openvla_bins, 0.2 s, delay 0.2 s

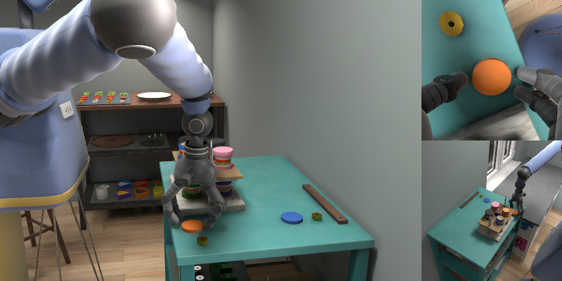R -47 207 1114, -5 95 29, -95 -14 29, 66, tips 0 -45 172, 15 44 174, -15 44 174. Base. Camera 530, 0 -96 -27

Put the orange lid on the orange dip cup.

129 131 129 128 128 128 89 128 128 128 128 125 125 128 125 125 128 128 128
